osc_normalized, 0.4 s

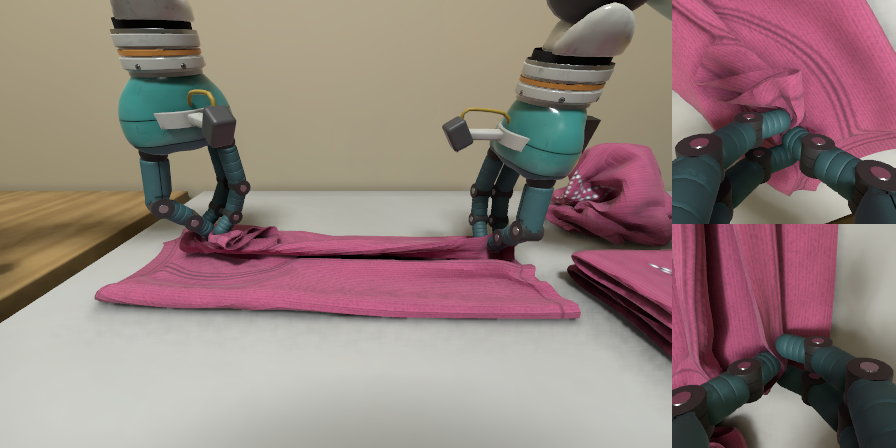R 488 -183 34, 24 0 -97, 97 -1 24, 0, tips 0 -10 144, 12 3 146, -12 1 146. L 479 137 52, 18 0 -98, -68 72 -13, 0, tips 0 8 145, 12 -4 147, -12 3 144. Base. Head 0 23. Camera 192 0 172, 92 0 -39, 0 -100 0

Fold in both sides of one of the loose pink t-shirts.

[0.000, 0.000, 0.000, 0.000, 0.000, 0.000, 0.99, 0.000, 0.000, 0.000, 0.000, 0.000, 0.000, 0.000, 0.000, 0.000, -0.064, 0.000, 0.025, 0.019, -0.002, -0.086, 1.00, 0.000, 0.000, 0.000, 0.000, 0.000, 0.000, 0.000, 0.000, 0.000, 0.000, 0.000, 0.000, 0.000, 0.000]
